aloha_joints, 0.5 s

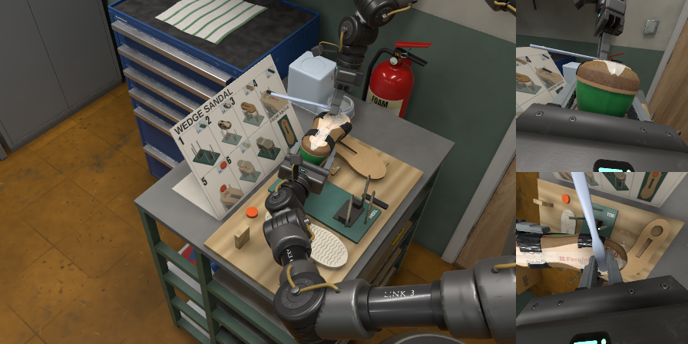R joints 102 32 -116 86 -55 21 -54, 602 -208 263, 3 32 -95, 39 -88 -28, 17. L joints 56 21 -87 76 2 29 -130, 581 -72 240, 13 -99 1, -98 -13 -14, 74. Torso joints 876. Base. Camera 251 726 1096, 36 -56 -74, -85 -53 0
[0.979, 0.366, -1.515, 1.320, 0.027, 0.511, -2.270, 0.67, 1.783, 0.555, -2.017, 1.493, -0.954, 0.367, -0.950, 0.15, 0.876, 0.000, 0.000, 0.000]

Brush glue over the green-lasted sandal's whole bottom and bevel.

[0.972, 0.364, -1.511, 1.318, 0.036, 0.520, -2.272, 0.59, 1.797, 0.462, -1.972, 1.514, -0.992, 0.342, -0.842, 0.00, 0.876, 0.000, 0.000, 0.000]
